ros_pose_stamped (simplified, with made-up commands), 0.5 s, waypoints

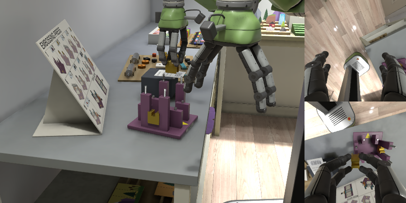R 441 67 979, -1 0 -100, 47 88 -1, 17, tips 18 -16 146, 18 17 147, -18 17 147, -18 -17 147. L 384 458 1018, 0 0 -100, 72 -70 0, 126, tips 18 74 147, 18 -74 147, -18 -74 147, -18 74 147. Base. Camera 548 1036 1229, -5 -93 -36, -100 5 0
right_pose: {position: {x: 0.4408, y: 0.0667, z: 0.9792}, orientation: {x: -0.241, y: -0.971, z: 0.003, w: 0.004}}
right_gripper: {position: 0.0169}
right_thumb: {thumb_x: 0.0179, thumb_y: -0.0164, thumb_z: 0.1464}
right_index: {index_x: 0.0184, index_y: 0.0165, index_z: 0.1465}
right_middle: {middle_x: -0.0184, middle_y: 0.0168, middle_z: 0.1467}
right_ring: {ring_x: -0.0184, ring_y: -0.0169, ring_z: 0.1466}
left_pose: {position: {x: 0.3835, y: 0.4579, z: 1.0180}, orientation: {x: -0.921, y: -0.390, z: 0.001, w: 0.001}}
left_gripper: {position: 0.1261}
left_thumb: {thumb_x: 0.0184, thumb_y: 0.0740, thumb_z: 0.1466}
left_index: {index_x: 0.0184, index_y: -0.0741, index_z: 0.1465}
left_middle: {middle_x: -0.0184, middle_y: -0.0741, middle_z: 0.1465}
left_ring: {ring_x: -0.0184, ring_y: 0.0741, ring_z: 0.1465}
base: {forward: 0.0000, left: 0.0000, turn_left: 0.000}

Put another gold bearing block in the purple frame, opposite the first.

right_pose: {position: {x: 0.4395, y: 0.0731, z: 0.9528}, orientation: {x: -0.244, y: -0.970, z: -0.002, w: 0.004}}
right_gripper: {position: 0.0025}
right_thumb: {thumb_x: 0.0178, thumb_y: -0.0132, thumb_z: 0.1454}
right_index: {index_x: 0.0184, index_y: 0.0126, index_z: 0.1453}
right_middle: {middle_x: -0.0184, middle_y: 0.0119, middle_z: 0.1451}
right_ring: {ring_x: -0.0184, ring_y: -0.0109, ring_z: 0.1447}
left_pose: {position: {x: 0.3835, y: 0.4572, z: 1.0184}, orientation: {x: -0.921, y: -0.390, z: 0.001, w: 0.001}}
base: {forward: -0.0001, left: 0.0001, turn_left: 0.000}
